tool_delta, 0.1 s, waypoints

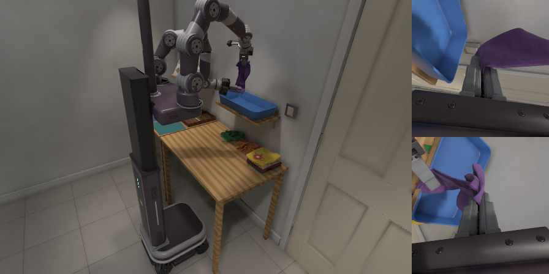R 236 294 1407, 15 76 63, 17 -65 74, 7. L 220 462 1397, 98 20 6, 21 -96 -17, 7. Base. Camera 951, 1 50 86, 100 -2 0

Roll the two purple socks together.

R502500503501500501499 L501501501491492470499 B500500500
